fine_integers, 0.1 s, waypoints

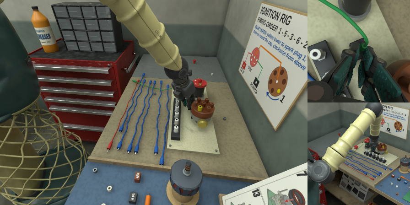R 865 -365 63, 44 15 -89, 36 -93 3, 10. Base. Camera 507 -868 520, 27 75 -61, 94 -35 -1
86479,-36471,6317,-29380,-5611,-7270,1032,0,0,0

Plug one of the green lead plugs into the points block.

86339,-36533,6424,-29378,-5628,-7202,2050,-10,0,3
